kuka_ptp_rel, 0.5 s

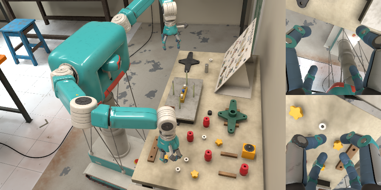R joints 92 58 -92 68 -74 80 39, 576 -353 122, 0 -1 -100, -97 23 0, 36, tips 0 -25 123, 24 0 123, 0 24 123, -25 0 123. L joints 99 91 -81 130 -69 86 39, 340 319 212, -1 0 -100, 95 -32 -1, 95, tips 0 54 123, 54 0 123, 0 -54 123, -54 0 123. Torso joints 394. Base. Camera 831 -896 983, -39 64 -66, 90 42 -13

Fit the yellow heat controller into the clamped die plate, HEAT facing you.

R: PTP_REL {A1 0.10, A2 0.26, A3 -0.03, A4 0.60, A5 -0.06, A6 -0.01, A7 0.35}
L: PTP_REL {A1 0.03, A2 0.41, A3 0.06, A4 0.32, A5 0.05, A6 -0.03, A7 -0.07}
L: GRIP(95.2)
SET_base({forward 122.8, left 0.0, turn_left -0.85})
